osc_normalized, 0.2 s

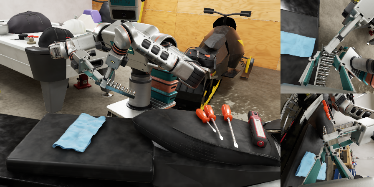R 577 268 958, -5 93 -36, 9 36 93, 18. L 560 304 960, 0 -50 -87, -84 -48 27, 53. Camera 1188 1149 1340, -66 -65 -39, -72 70 4

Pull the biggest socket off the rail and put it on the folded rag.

[-0.057, -0.031, 0.019, 0.000, 0.000, 0.000, 1.00, 0.000, 0.000, 0.000, 0.000, 0.000, 0.000, 0.82]
